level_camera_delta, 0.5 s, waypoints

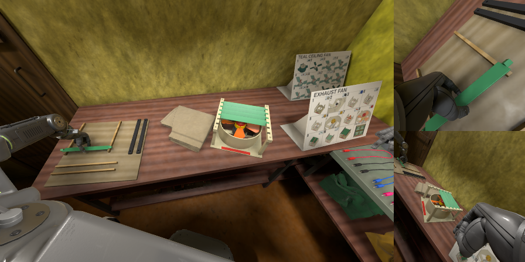R 521 331 230, -24 95 17, -46 -27 85, 0, tips 18 37 68, 15 40 104, 5 36 63, -8 34 56, -18 32 50. L -556 581 392, 4 92 -39, 9 -39 -92, 12, tips 12 -22 105, 13 -56 105, 6 -37 56, -8 -33 51, -18 -33 46. Base. Head 14 49. Camera 1414, 0 75 66, 100 0 0

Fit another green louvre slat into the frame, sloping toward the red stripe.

Rt500500501i500500501m500500500r500500500l500500500 L526474502503502500488t501492498i501508498m500499498r500499499l500499499 B500500500
